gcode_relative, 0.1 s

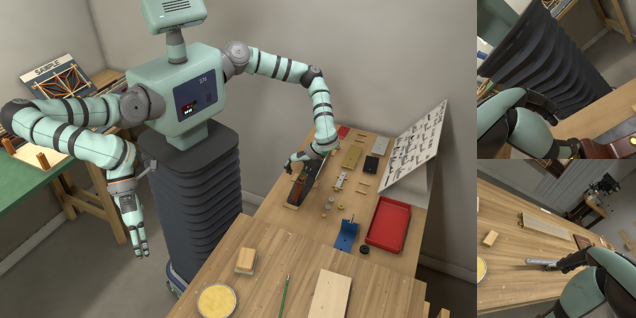R 393 -466 421, 1 0 -100, 87 -50 0, 81, tips 13 -10 103, 18 89 104, 3 90 105. L 351 216 142, 0 0 -100, 85 53 0, 32, tips 19 -18 104, 20 -62 105, 6 -64 106. Base. Camera 946 -677 1081, -55 54 -63, 72 69 -5

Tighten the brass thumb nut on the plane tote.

T1 G91 G1 X0.4 Y0.2 Z-0.1
T2 G91 G1 X0.0 Y0.0 Z0.0 A0.0 B0.0 C0.0 S52.3
T2 M100 (thumb) -1.3 0.8 -0.3
